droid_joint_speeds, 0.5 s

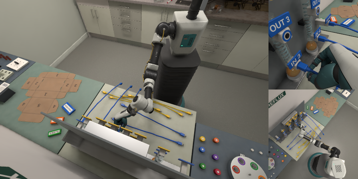R joints 42 15 67 -30 -72 108, 649 -477 923, 64 -11 -76, -17 -99 0, 0, tips 15 37 123, 17 58 125, 6 44 66, -10 41 59, -21 40 54. Torso joints 313. Base. Camera 871 -353 1679, -57 -4 -82, -2 100 -4

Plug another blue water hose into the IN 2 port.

[-0.14, 0.08, 0.51, 0.32, -0.17, -0.40, 0.83, 0.000, -0.015, 0.001, -0.003, 0.014, 0.003, 0.000, 0.000, 0.005, 0.000, 0.000, 0.006, 0.000, -0.003, 0.006, 0.000, 0.000, 0.000, -0.001]
